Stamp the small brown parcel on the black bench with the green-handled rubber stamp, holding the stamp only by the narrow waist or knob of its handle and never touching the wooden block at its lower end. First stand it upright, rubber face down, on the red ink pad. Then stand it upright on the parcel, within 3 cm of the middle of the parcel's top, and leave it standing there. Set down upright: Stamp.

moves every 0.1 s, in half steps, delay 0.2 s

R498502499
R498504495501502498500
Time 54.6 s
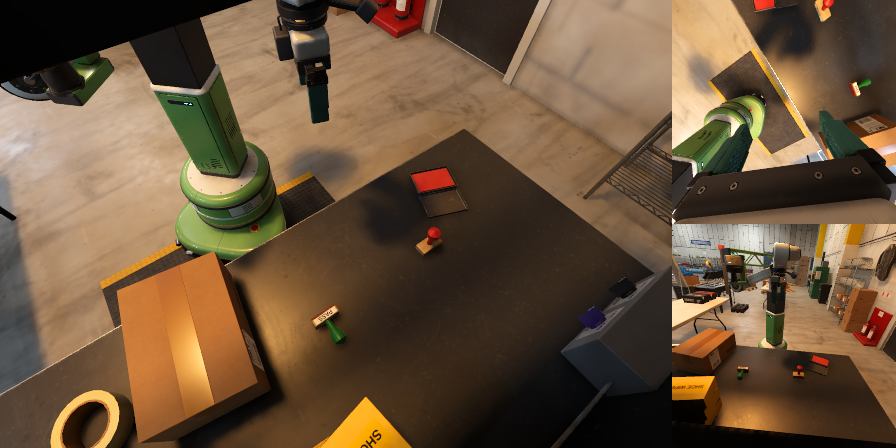C558 R490594373502600500524500403094e434557431

R500508487500506496500
R503516470497512492500
R505522456495518487500
R506530445496524485500
R504536440495530482500e507508490
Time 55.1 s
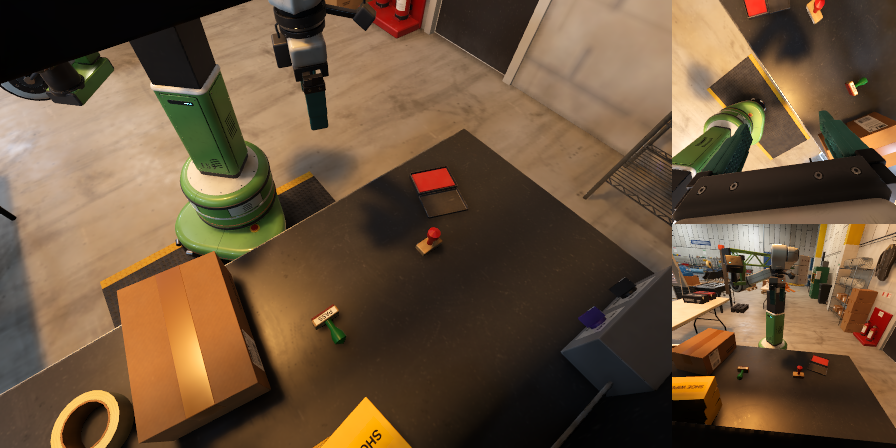C558 R491596369506600499518498402094e435558431

R506540436494530480500
R505542434494530480500
R504546431494530480500
R505548429494530480491e510520487
R504548431494530480500
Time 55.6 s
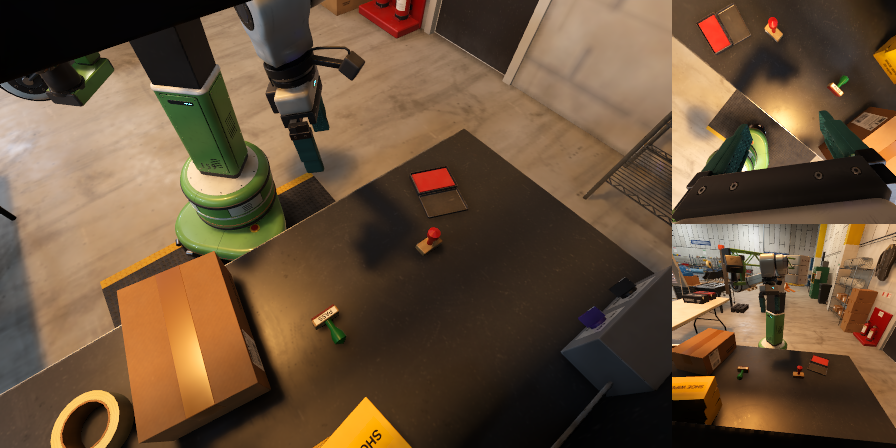C558 R492606353522597490490492401094e438563429

R504550431494530480485
R505554429494530480500
R504554431494530480487e512532484
R504556431492532479500e511528481
R503556433494532480494e511534481
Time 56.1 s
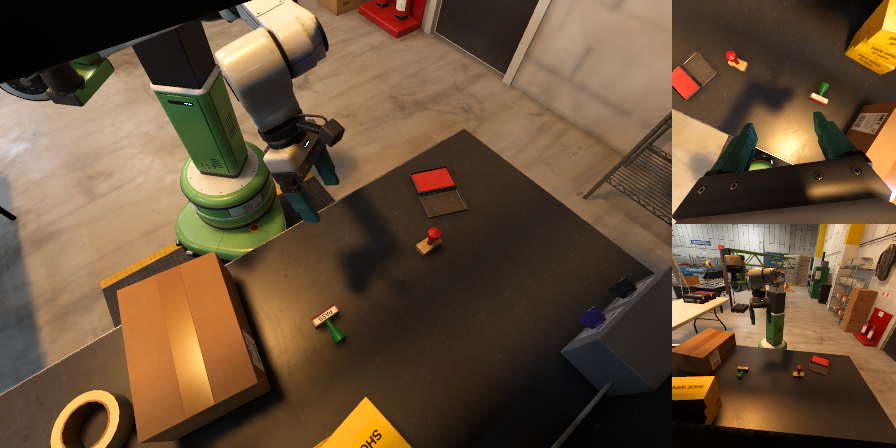C558 R494619334535591477462492408075e441572424

R505560434494530480500e511542481
R505560434494530480493e510542478
R504562436494530480500e509542476
R504562436494530480494e508546475
R506564441494530480500e508550479
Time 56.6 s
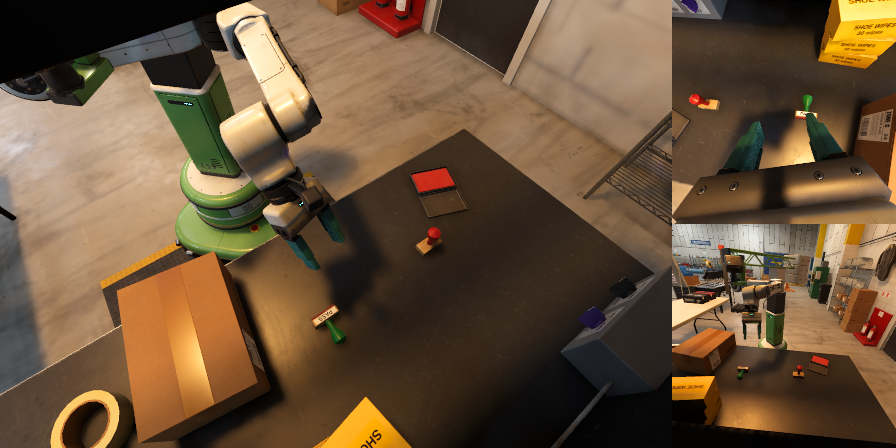C558 R495634316542582461436497423059e445583418

R505566443493530481493e504552478
R507566444493526483500e503548470
R509574444495520487500
R510566452497512492500
R507560461
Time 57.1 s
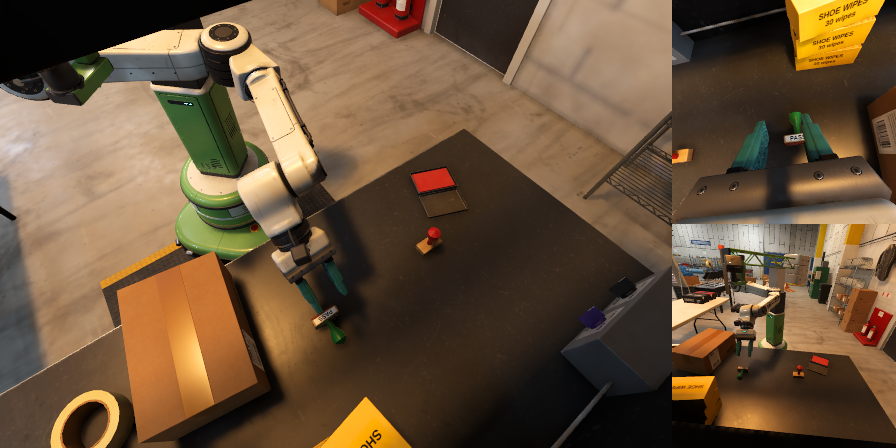C558 R497651301543572446418505443046e446598411

R507546472
R505536480
R504524487
R502516492
R501508494
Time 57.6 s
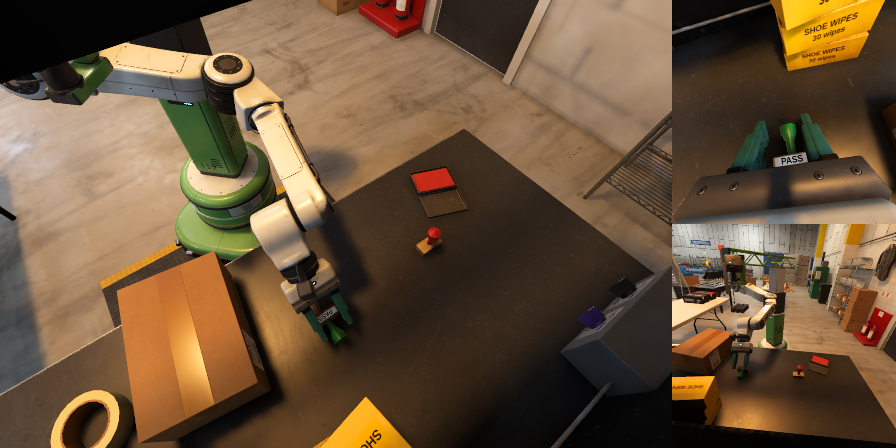C558 R499664292542571444416507445046e446607402

hold
hold
R500502500
hold
hold
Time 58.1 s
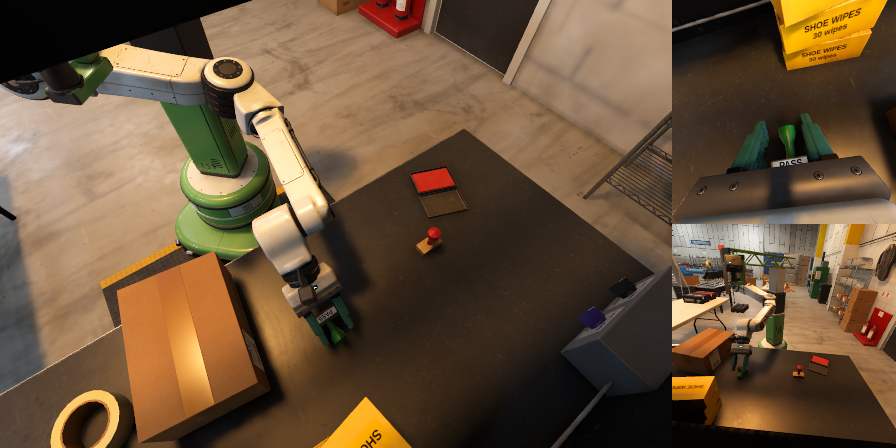C558 R499665291543571444417507445046e445609400

R498504499
hold
R498504499
hold
hold
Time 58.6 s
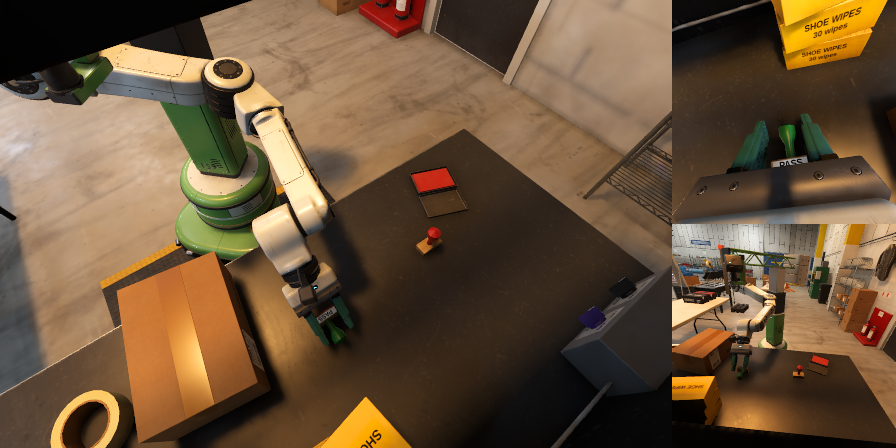C558 R499665292543571444417507445046e445609400

R499508497501498498500
R502514496
R503522495500496500500
R505528494
R502532492498498499500
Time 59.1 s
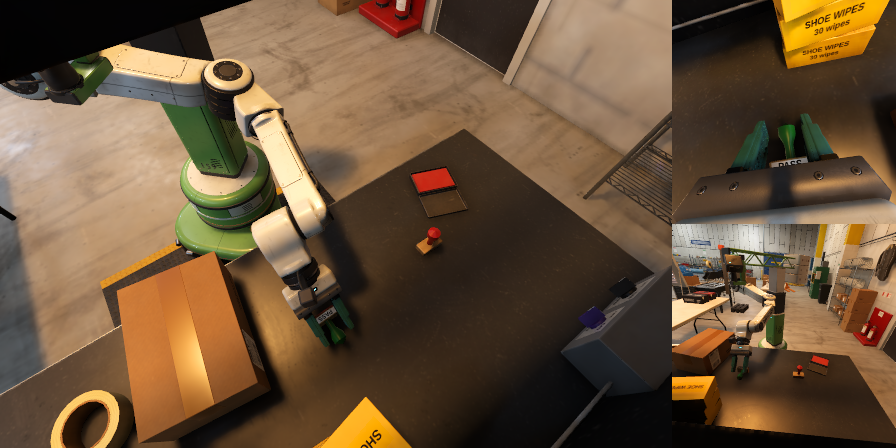C558 R500667291544571444417507444046e445609400

R503532493
R503526495
R503518495
R502512496
R499508497
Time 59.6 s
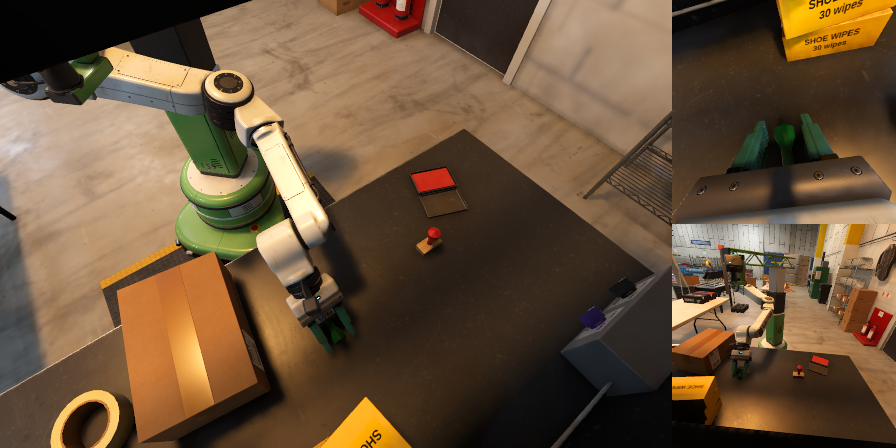C558 R501674290545570444418507443046e444614397

R499506497
hold
hold
R500502500502500501460
R500502500502500501460
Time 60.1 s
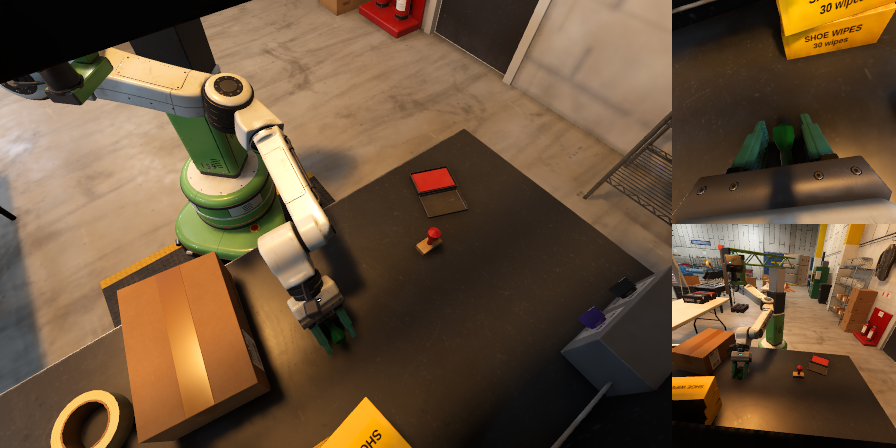C558 R501675289545570444418507443046e444615396

R498502499500500500460
hold
hold
R501502498500500500460
hold
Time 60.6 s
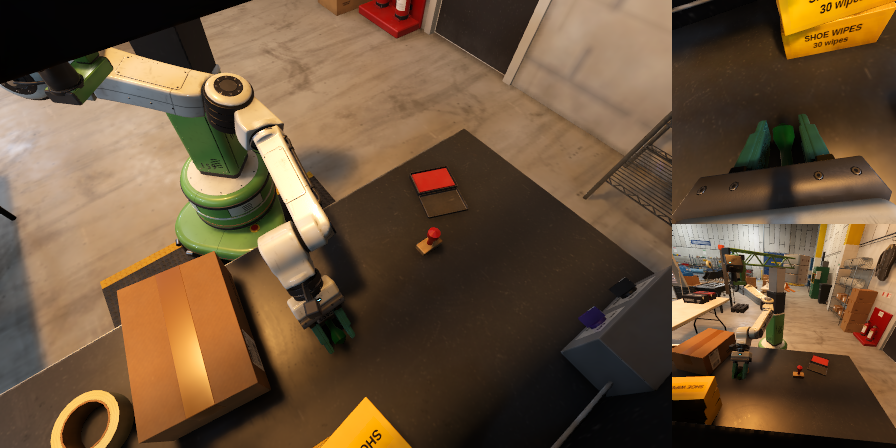C558 R501675289544570445418507443037e444615396

hold
R498502499
hold
hold
hold
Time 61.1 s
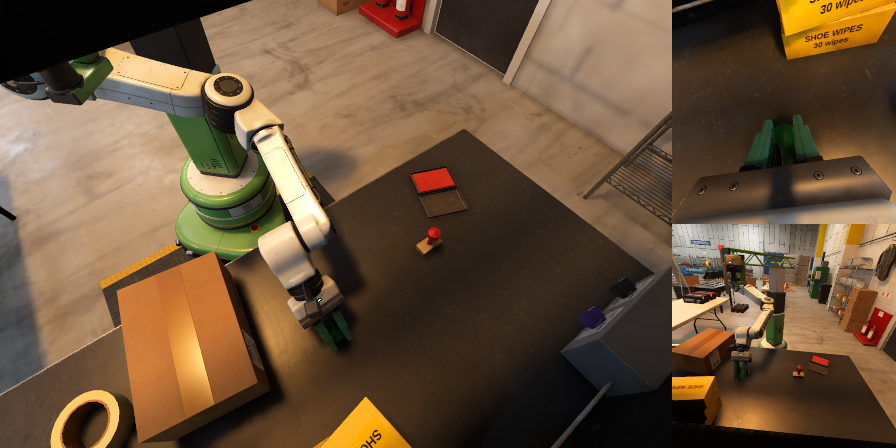C558 R501675289544570445418507443027e444615396

hold
R500496500
R498490504500498500500
R498484519500492500500e508470520
R496478536501484498500
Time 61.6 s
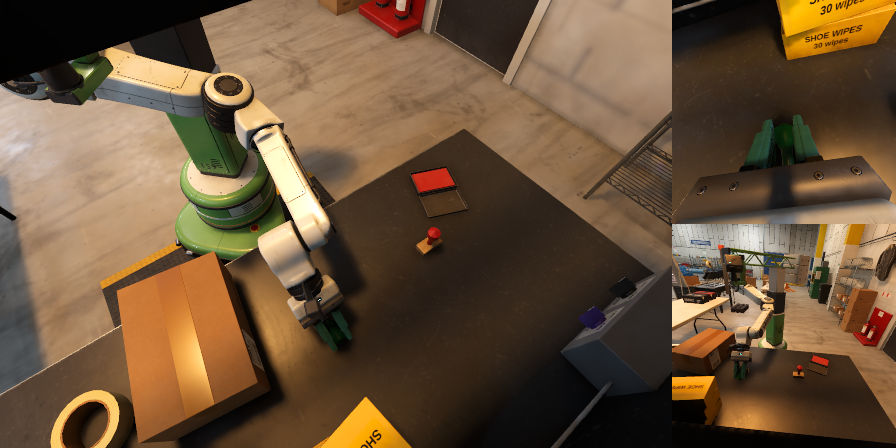C558 R501674290545570445418507443027e444614396

R493478556500474500500
R491482571500466500500
R493486585500462500500
R491490593502462501500
R489496601502462501500
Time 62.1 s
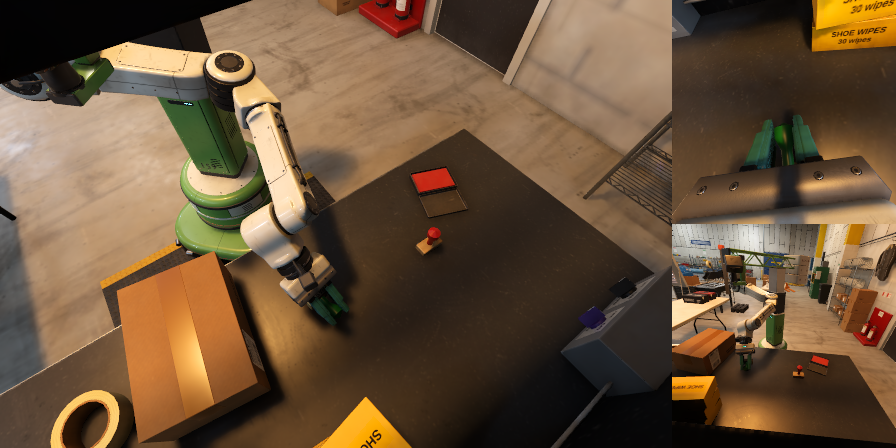C558 R500669303556570455432507427027e445608405

R489502603500462500500
R488510599500460500500
R490516591502460501500
R492524578502462501500
R493528565502466501500
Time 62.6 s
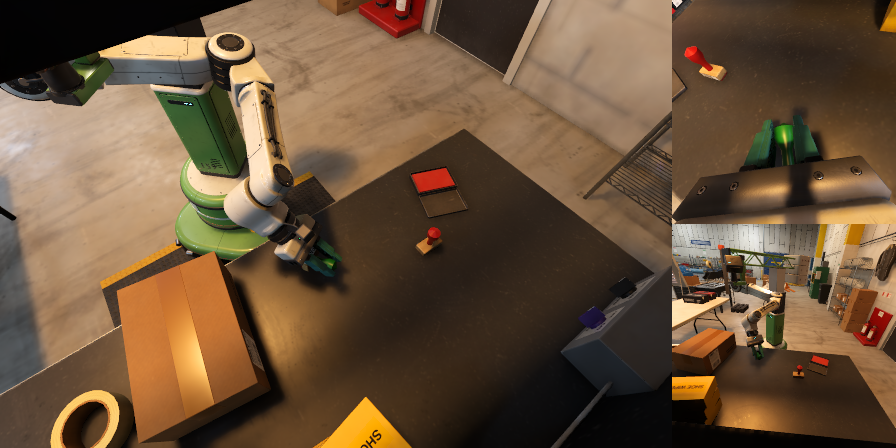C558 R498668330568570477462506408027e443608422

R494530541500480500500
R496526522
R496520509
R497512501502500501500
hold
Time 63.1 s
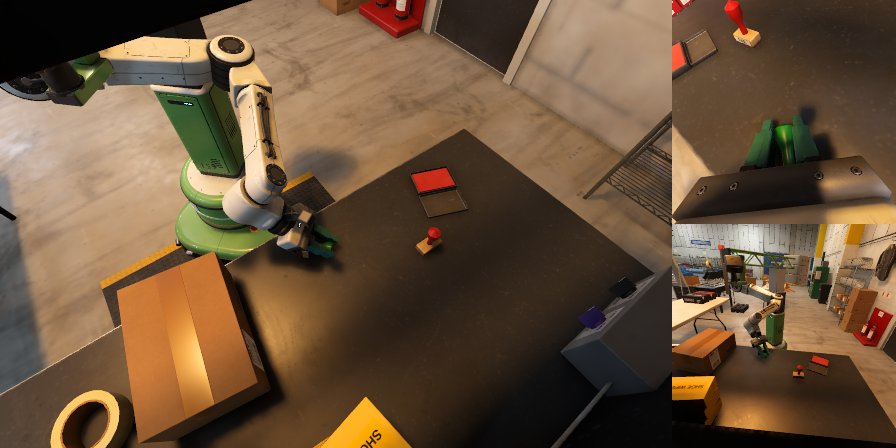C558 R497674343571570490480507402027e441612427

hold
hold
hold
hold
hold
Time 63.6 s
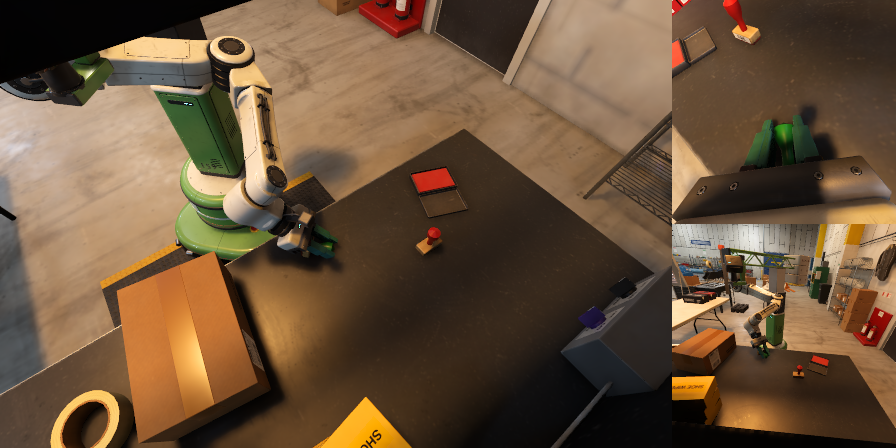C558 R496675343570570491480507402027e441613427

R499502497
hold
hold
hold
R498504499500500500519
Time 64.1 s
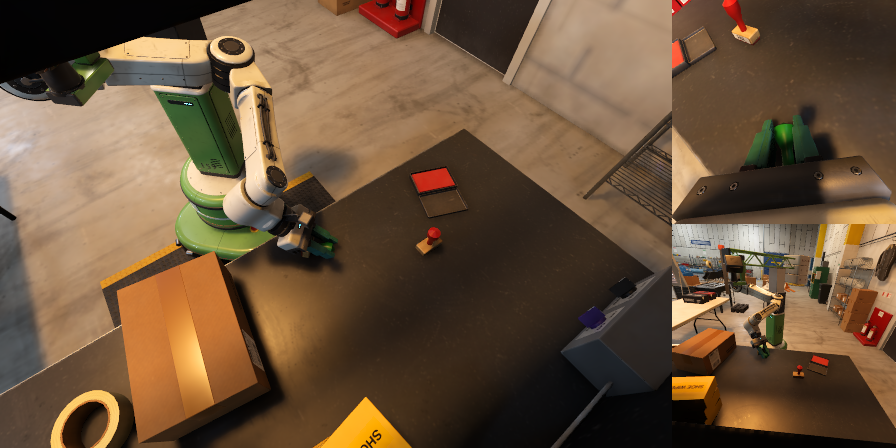C558 R496675343570570491480507402027e441613427

hold
hold
hold
R501502498
hold
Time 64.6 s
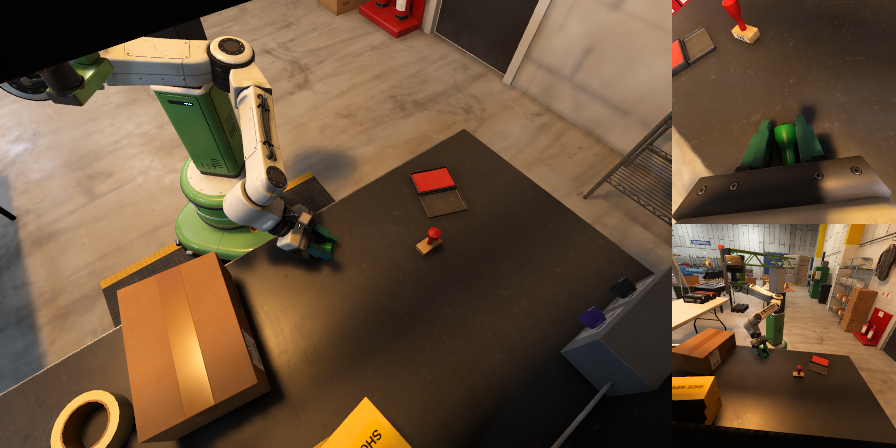C558 R496675343570570491480507402038e441613427

R499500497499500502500
R498500499500500504500
R498502499501498512500
R497504501503498521500
R496504500505498527500
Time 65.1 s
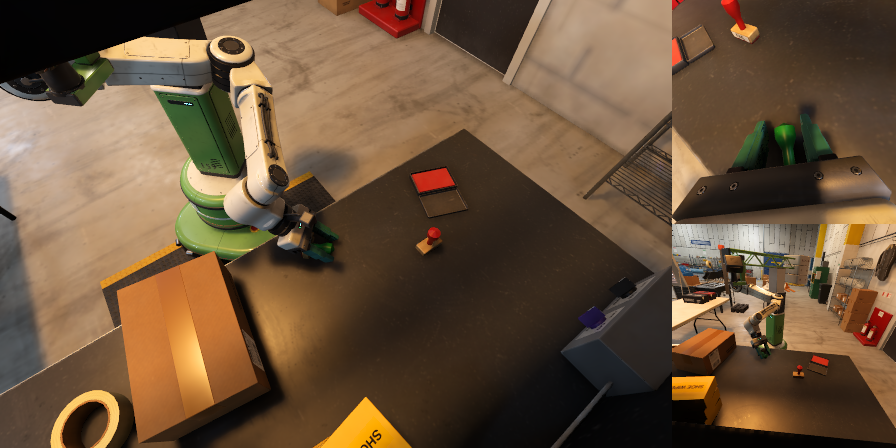C558 R496675343569572491480507402046e441613427

R496504500503498530500
R496506500503498535500
R496506500503498535500
R496504498503498535500
R496506498505500536500
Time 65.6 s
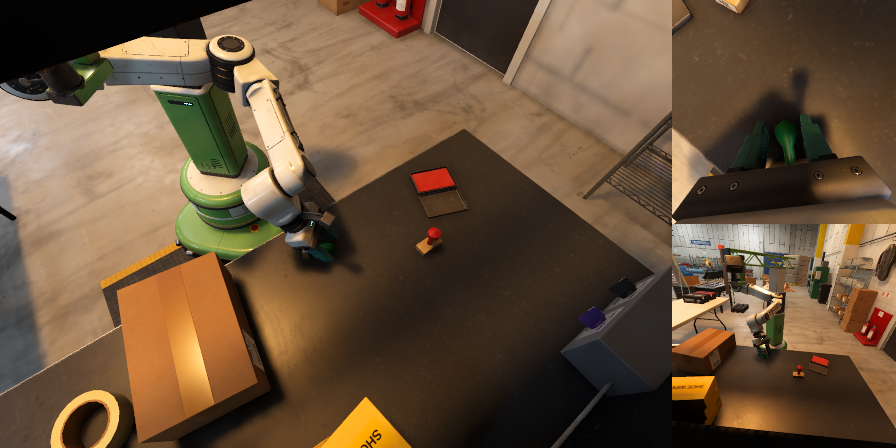C558 R495675343547588495481505402046e442610424

R496508498505500536500
R496508500504498533500
R496508500504498533500
R496508498504500533500
R498506499503500535500
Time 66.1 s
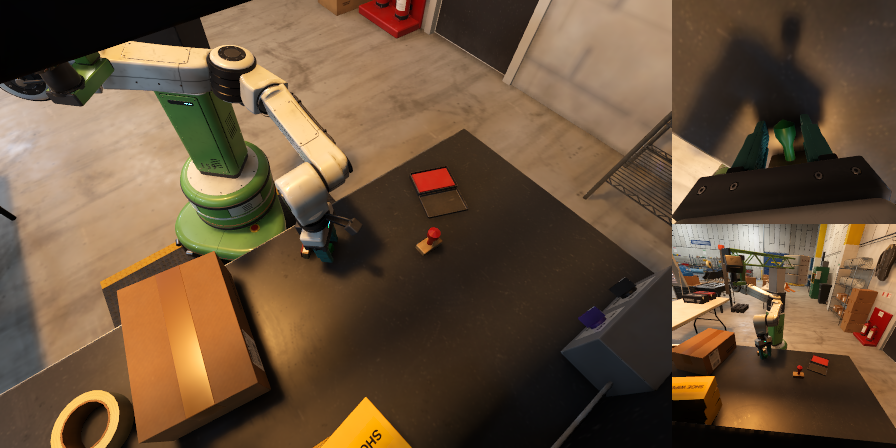C558 R495677343516599500481503402046e444611415

R498504499503500535500
R496502498504500533500
R496502498506500529500
R496500500505498522500
R496500500502500514500
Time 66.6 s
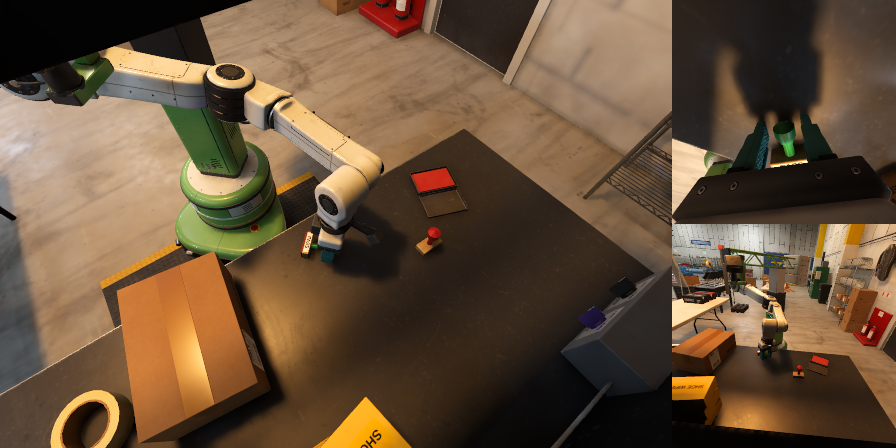C558 R494677343485599503480500402046e445612401

R498502499501500507500
hold
hold
R500502500500500500500
R500502500500500500460
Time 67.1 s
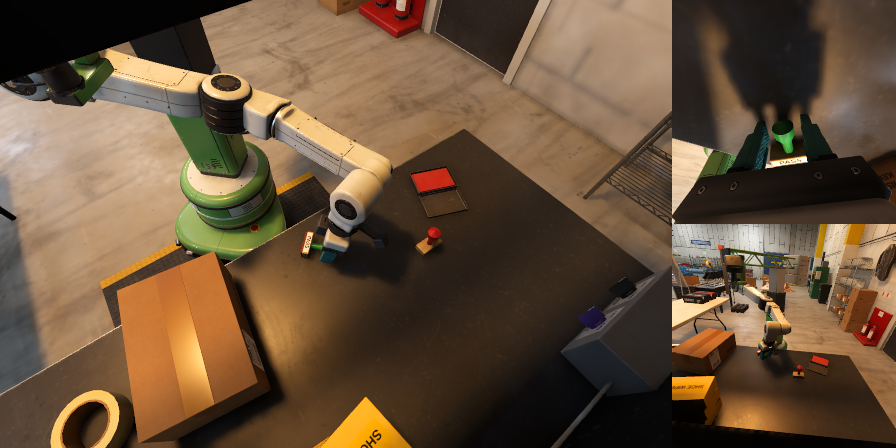C558 R493677343475597505480500402046e444611391

R498502499500500500460
R498502499500500500460
hold
R500502500500500500461
hold
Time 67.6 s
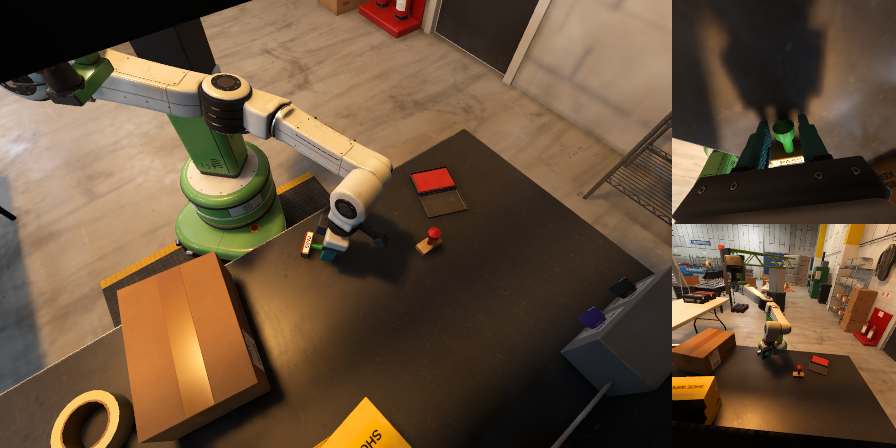C558 R493677343475597505480500402035e444611392

hold
R499502497
hold
hold
hold
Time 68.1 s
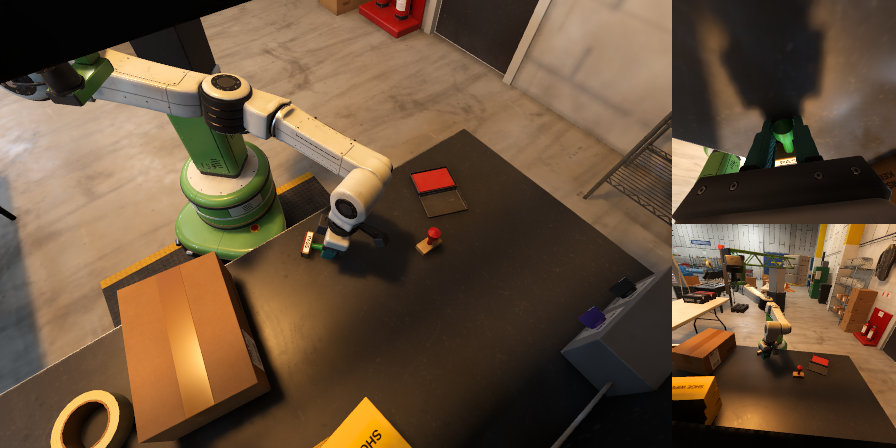C558 R494677343475597505480500402027e445611392

R500496500
R502488501501500498500
R508476506500498491500
R519466511497498483500
R532458522494496475500e506466567
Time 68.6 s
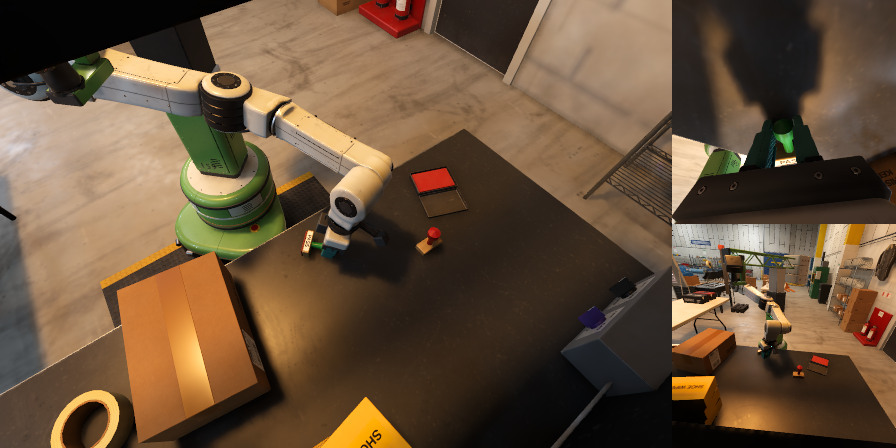C558 R494675343476597505480500402027e445611392

R542458529493494468500e504462575
R552460536495494464500
R560464542496494463500
R569466546496492463500
R571468551496492463500
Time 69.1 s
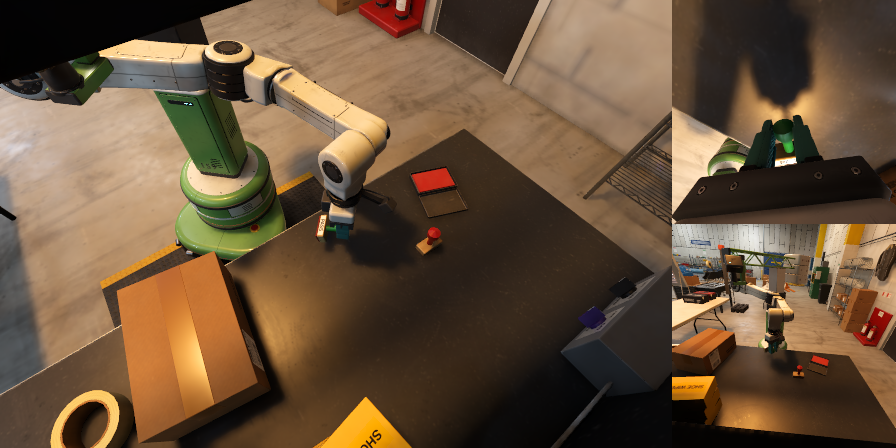C558 R505664351503600500485500401027e446604408

R574472553498492462500
R577474557498490462500
R577478557500490462500e490480540
R577482557500490462500e494480531
R574486553500490462500e494488526
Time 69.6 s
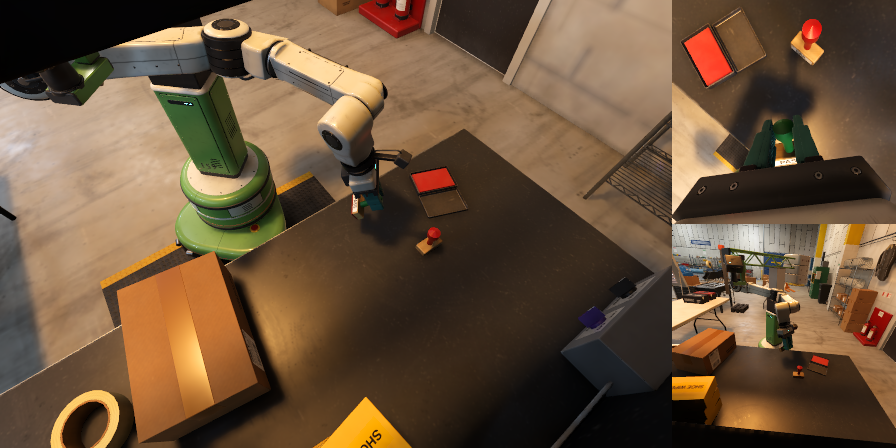C558 R525656365537593498493501400027e444600422

R573488552500490462500
R570488553502490463500
R566494552502490463500
R562496547503490461500
R558498545503488461500
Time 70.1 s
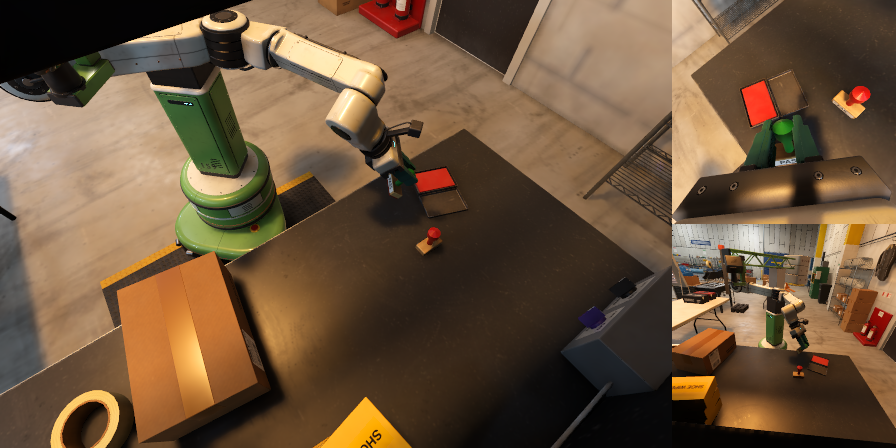C558 R545652380566575503503502400027e442599428

R553502538503488461500
R546506533504488464500
R539508530504488464500
R532508526505488462500
R523512517506488465500
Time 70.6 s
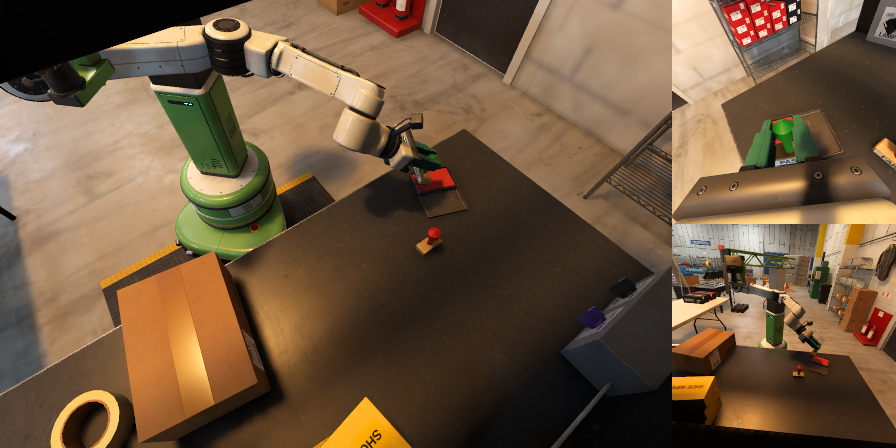C558 R560651391586549512514501401027e442604429

R515512510506490469500
R509512504503492479500
R504510502502496487500
hold
R498504499
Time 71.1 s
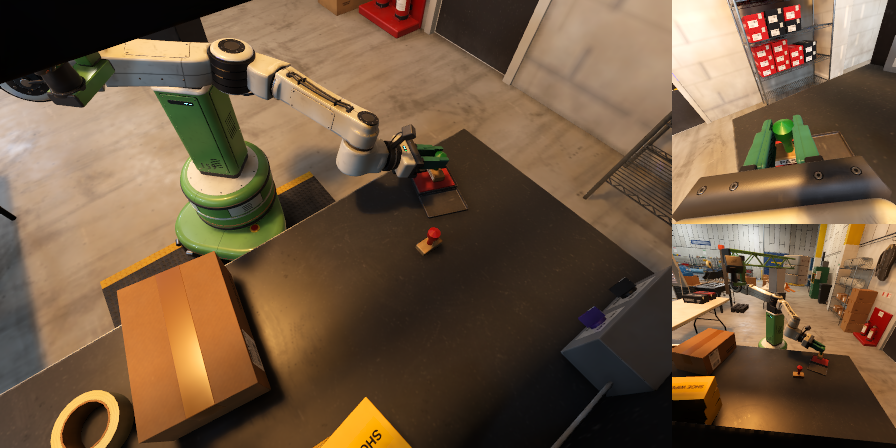C558 R565654395594525521522500402027e442612424

hold
hold
R500508500
R500514500
R501520498
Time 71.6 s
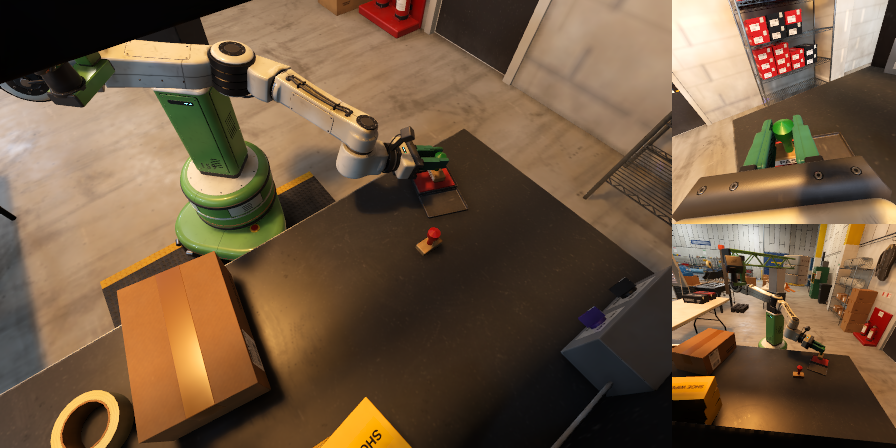C558 R565654395595524521522500402027e442613423

R501524498
R500524500
R500518500
R499514497
R499510497
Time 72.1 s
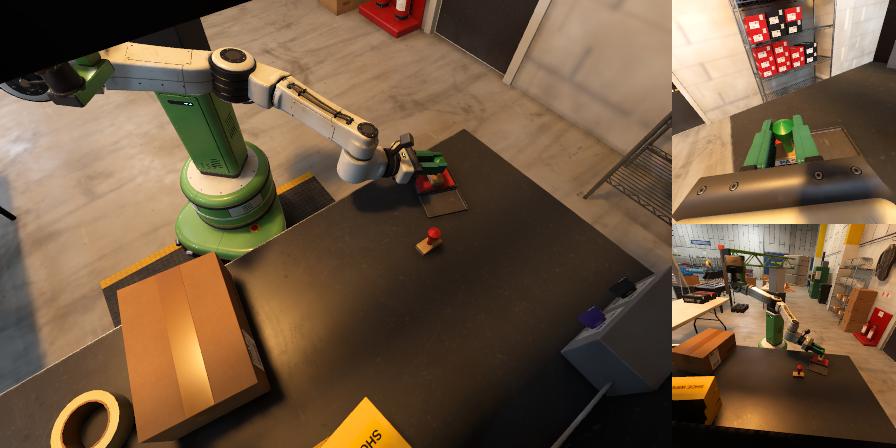C558 R566659395595524521522500402027e442616421

hold
hold
R498508499500500500518
hold
hold
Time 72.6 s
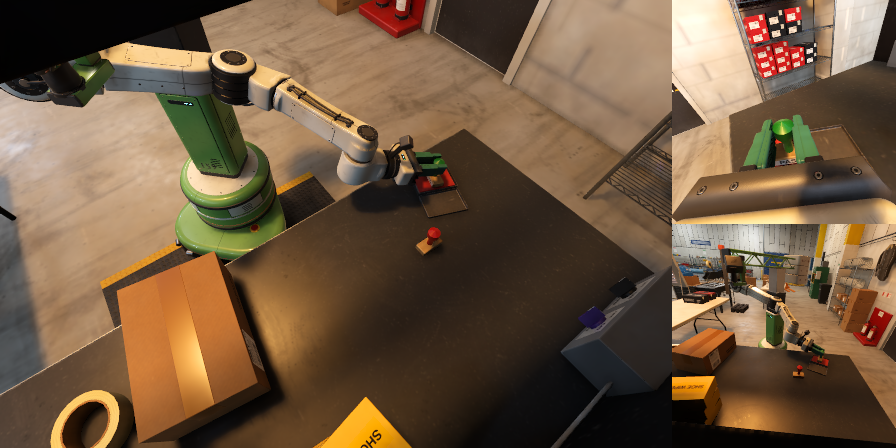C558 R566660395595524521522500402027e442616420

hold
hold
hold
hold
R501500498
